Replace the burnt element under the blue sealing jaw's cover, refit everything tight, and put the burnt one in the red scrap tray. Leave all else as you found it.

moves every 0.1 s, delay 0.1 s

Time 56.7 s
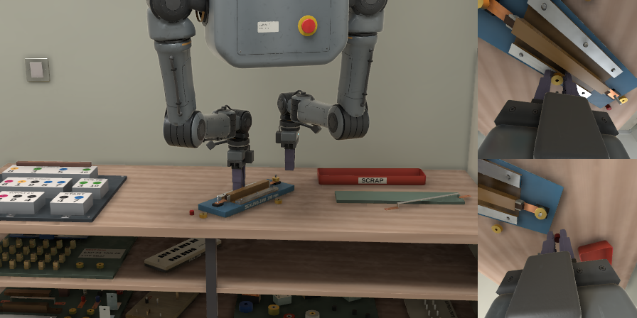C516 R539667806500600499518501598013e571607722 L496674781500600500475500403027e461606699

R508532503 L500500500500472500500
R502520501501500500512 L500500500500473500500
R500510500 L500500500500483500500
hold
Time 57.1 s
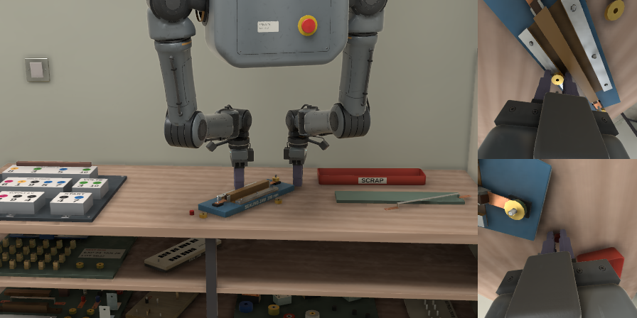C516 R544681808500600500518500598013e572607724 L496674781500600500513500401027e462606698

hold
hold
hold
hold
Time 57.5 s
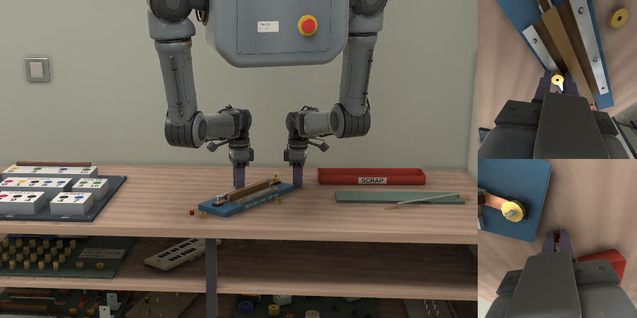C516 R544682808500600500518500598013e572607725 L496674781500600500518500402027e462606698

hold
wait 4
R499501499
hold
hold
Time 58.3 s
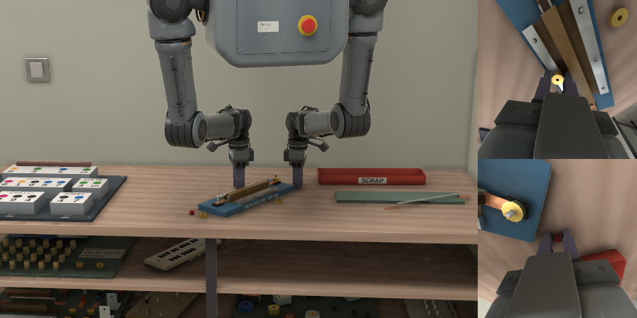C516 R544682808500600500518500598025e572607724 L496674781500600500518500402027e462606698

hold
R500489500
R499477500500500500507
R494469498
